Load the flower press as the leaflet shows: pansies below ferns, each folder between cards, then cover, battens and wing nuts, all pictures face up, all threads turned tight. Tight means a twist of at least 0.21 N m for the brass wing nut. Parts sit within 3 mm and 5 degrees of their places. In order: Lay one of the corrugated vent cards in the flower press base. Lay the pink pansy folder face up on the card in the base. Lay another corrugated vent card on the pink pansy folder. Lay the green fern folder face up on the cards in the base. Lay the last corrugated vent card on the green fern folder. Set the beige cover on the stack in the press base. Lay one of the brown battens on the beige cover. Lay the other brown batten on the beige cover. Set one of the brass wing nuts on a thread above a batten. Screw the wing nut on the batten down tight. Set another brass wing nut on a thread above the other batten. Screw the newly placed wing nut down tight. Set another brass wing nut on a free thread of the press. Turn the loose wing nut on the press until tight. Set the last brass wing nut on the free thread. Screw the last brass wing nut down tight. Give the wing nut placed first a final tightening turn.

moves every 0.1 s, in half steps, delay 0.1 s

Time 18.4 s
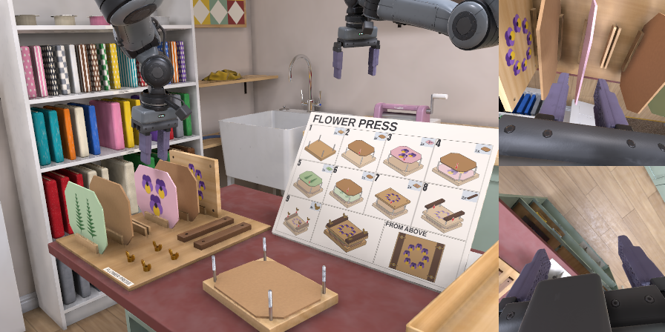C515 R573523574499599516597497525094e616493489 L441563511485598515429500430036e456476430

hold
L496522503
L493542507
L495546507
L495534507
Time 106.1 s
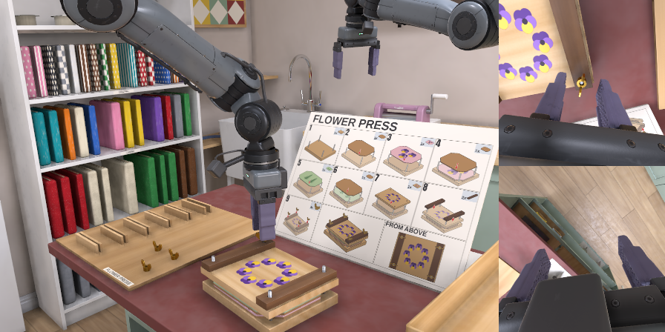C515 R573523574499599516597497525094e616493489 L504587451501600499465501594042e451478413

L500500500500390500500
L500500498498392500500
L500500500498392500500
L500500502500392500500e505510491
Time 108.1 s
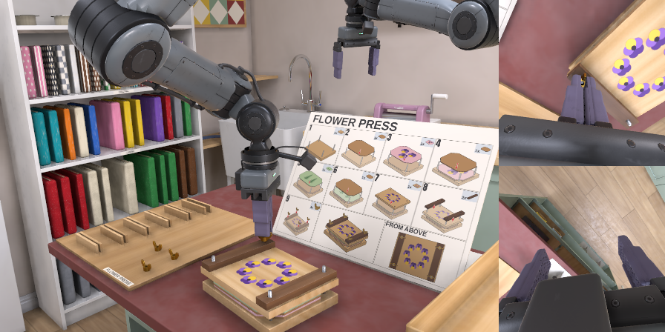C515 R573523574499599516597497525094e616493489 L504586451501600500470500405006e463495392

L502500500500504500500
L500498500500538500500
L500500500500580500500
L500500500500604500500
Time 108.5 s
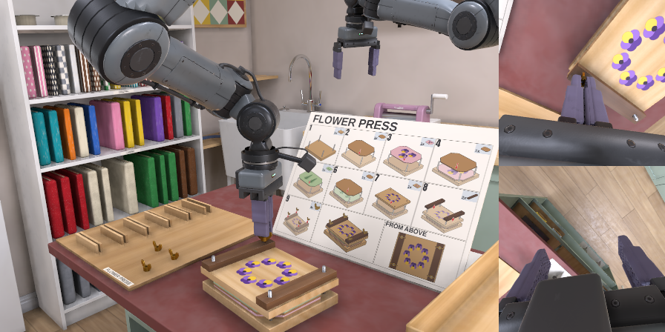C515 R573523574499599516597497525094e616493489 L504587451500600499451500413006e462494393

L500500500502608500500
L500500498500610500500
L500500498500610500500
L500500498500610500500
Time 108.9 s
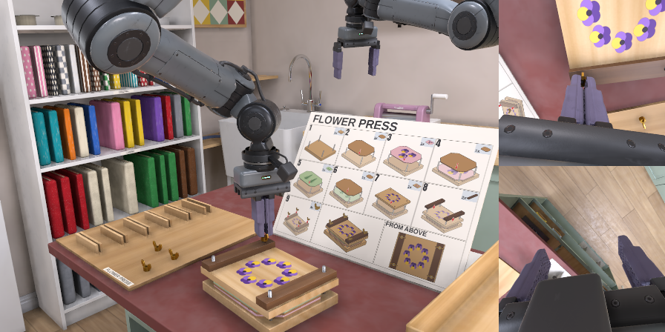C515 R573523574499599516597497525094e616493489 L504587451500600500403500478006e459491397

L498500498500610500500
L498500500500608500500
L498500500500608500500
L498500500500610500500
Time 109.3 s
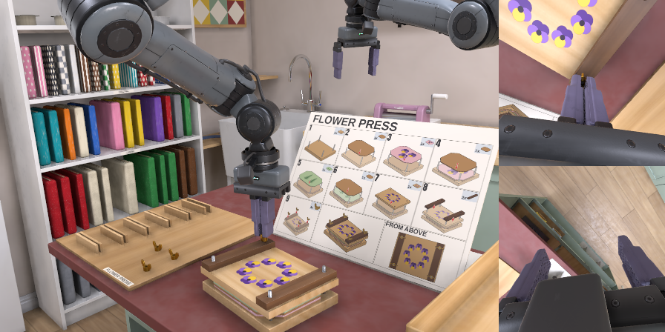C515 R573523574499599516597497525094e616493489 L504587451501600500418501557006e457488400

L498500500500610500500
L498500500500608500500e489484520
L498500500502608500500
L500500500502610500500
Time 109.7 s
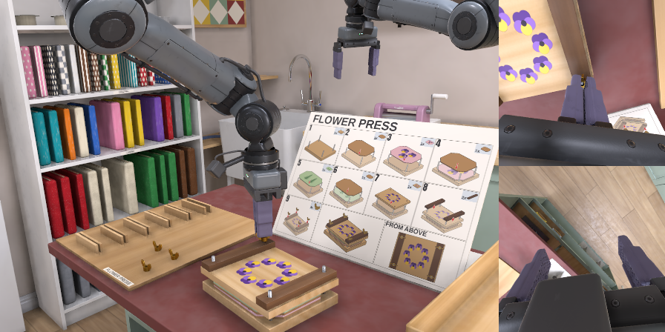C515 R573523574499599516597497525094e616493489 L504587451501600499487501599006e455485404

L500500500500610500500
L500500500500608500500
L500500500502608500500
L500500500502610500500
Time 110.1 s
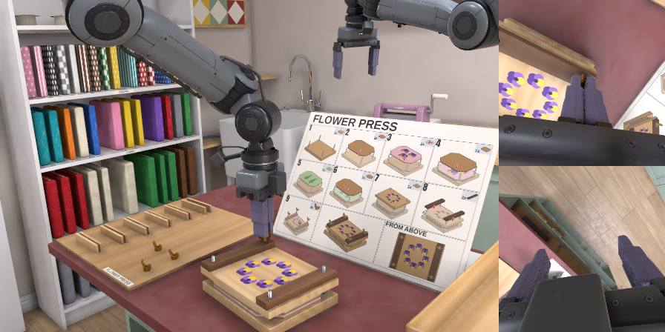C515 R573523574499599516597497525094e616493489 L504587451501600500573500569006e453482407

L500500498500610500500
L500500498500610500500
L500500498500610500500
L498500498500610500500
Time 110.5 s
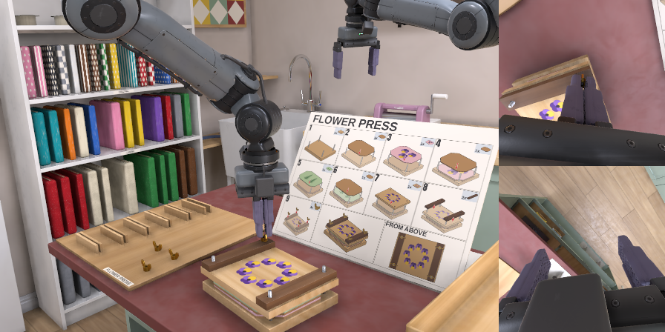C515 R573523574499599516597497525094e616493489 L504587451501600500600499502006e452480410

L498500500500608500500e495486519
L498500500500608500500
L498498500500608500500
L498498500502610500500
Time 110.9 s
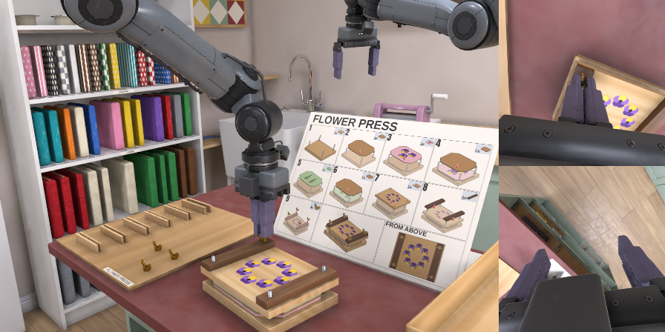C515 R573523574499599516597497525094e616493489 L504587451500600499568499427006e451478413

L498500500502608500536
L500500500500572500500
L500500500500528500500
hold
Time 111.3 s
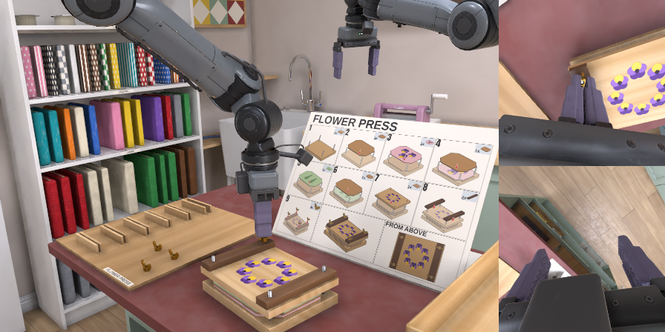C515 R573523574499599516597497525094e616493489 L504587451500600500511500401010e451475416

hold
hold
hold
hold
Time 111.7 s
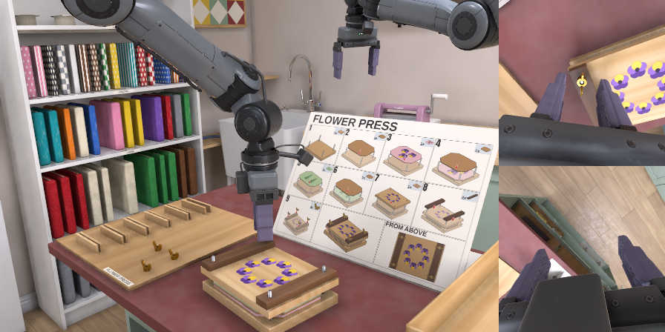C515 R573523574499599516597497525094e616493489 L504587451500600500511500401042e451475416

L500500500500496500500
L500500502498462500500
L500500500498418500500
L500500500500396500500
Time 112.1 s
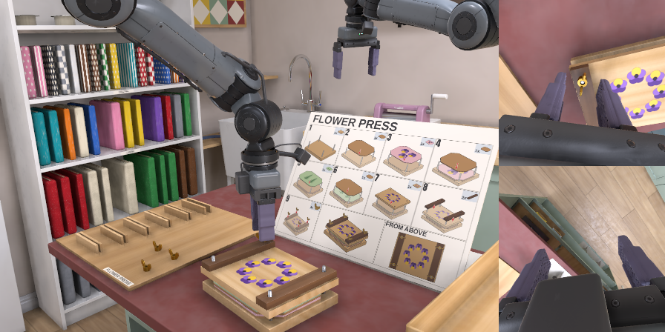C515 R573523574499599516597497525094e616493489 L504587452500600499532499405042e451476416

L500500500500392500500
L500500500500392500500e502508490
L500500500500392500500
L500500500500390500500
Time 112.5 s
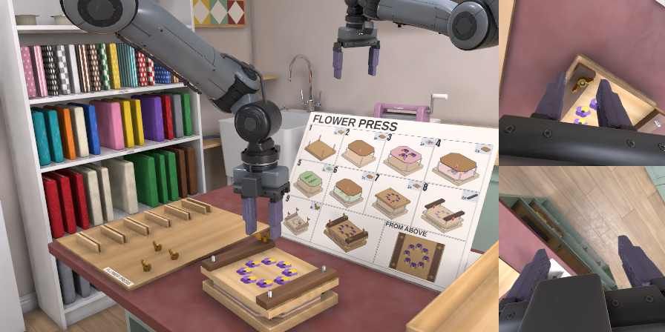C515 R573523574499599516597497525094e616494489 L504587451501600500595499469042e451479412

L500500500498390500500
L500500500498390500500
L500500500500392502500
L500500500500392502500
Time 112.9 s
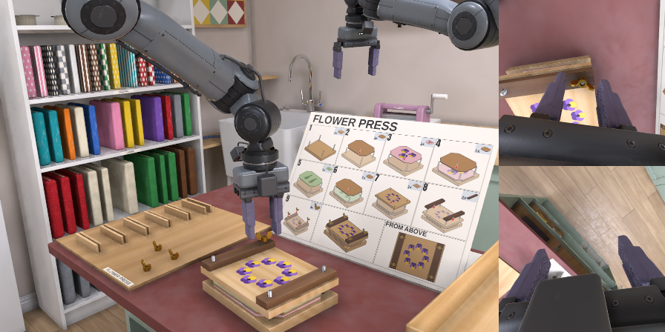C515 R573523574499599516597497525094e616494489 L504587451501600500591499541042e452481409

L502500500500390500500
L500500500498390500500
L500500500498392500500
L500500502500392500500e505508491
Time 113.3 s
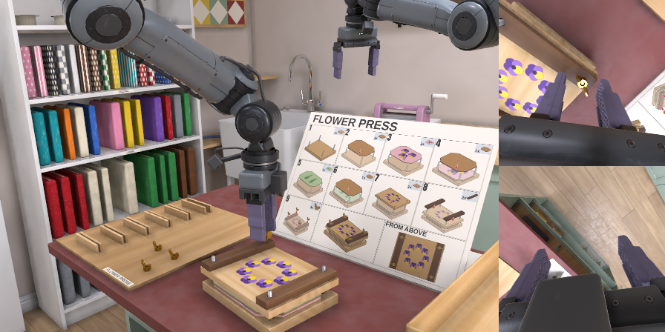C515 R573523574499599516597497525094e616494489 L504587451500600499531500595042e454484406

L500500500500390500500
L500500500500390500500
L502500500498392500500
L500500500498392500500
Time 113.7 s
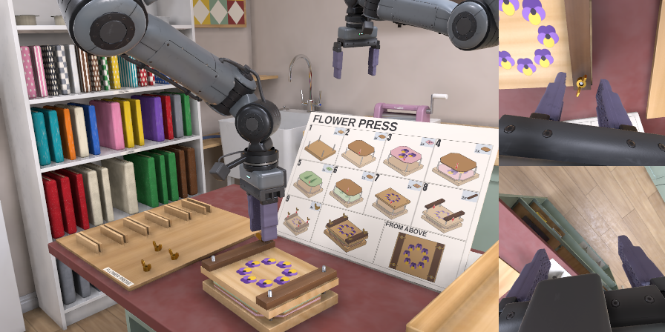C515 R573523574499599516597497525094e616494489 L504587451501600500450501586042e455486403

L500500500500390500500
L500500500500390500500
L500500500500392500500
L500500500498392500500
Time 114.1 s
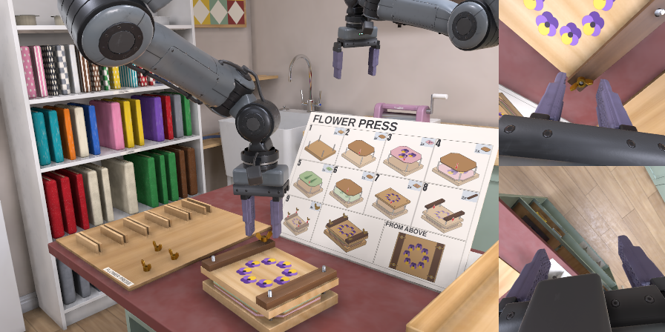C515 R573523574499599516597497525094e616494489 L504587451501600500402501521042e457489399

L500500500498390500500
L500500502500390502500e512512488
L500500500500392502466
L500500500500392500500
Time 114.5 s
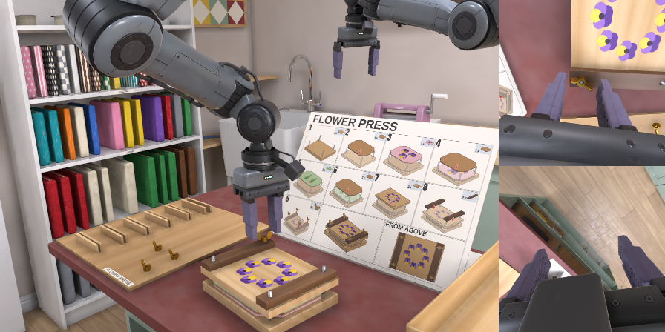C515 R573523574499599516597497525094e616493489 L504587451500600500419500441042e460492396

L500502500500394500500
L500500500500428500500
L500500500500472500500
hold
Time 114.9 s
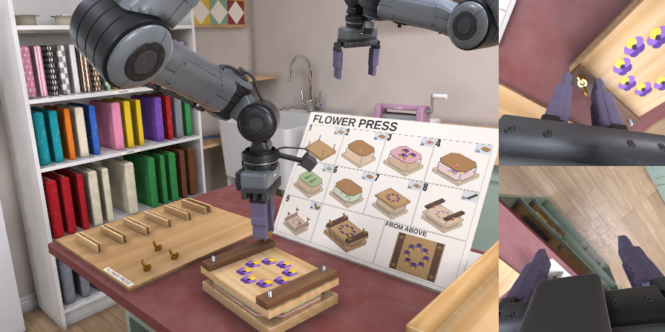C515 R573523574499599516597497525094e616493489 L504587451500600500470500405014e463495392

hold
hold
hold
L500500500500546500500
L500500500500594500500
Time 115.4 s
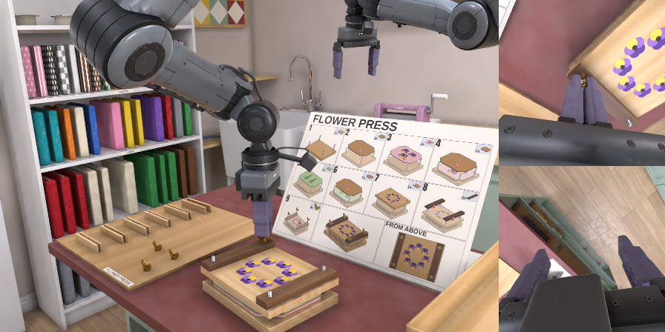C515 R573523574499599516597497525094e616493489 L504587451500600500470500405006e463495392

L500500500500610500500
L500500500500608500500
L500500500500608500500e481480523
L500500500500610500500
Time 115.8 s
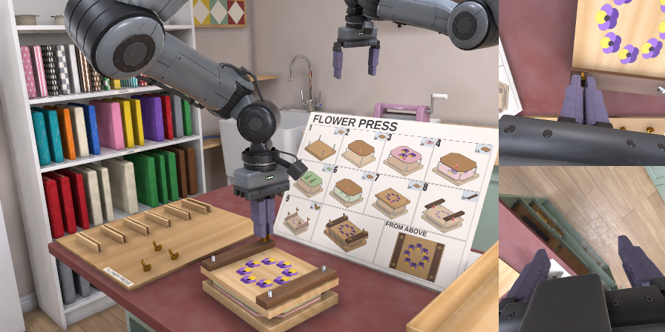C515 R573523574499599516597497525094e616493489 L504587451500600500412500452006e460492395

L500500498500610500500
L498500498500610500500
L498500498500610500500
L498500500500608500500
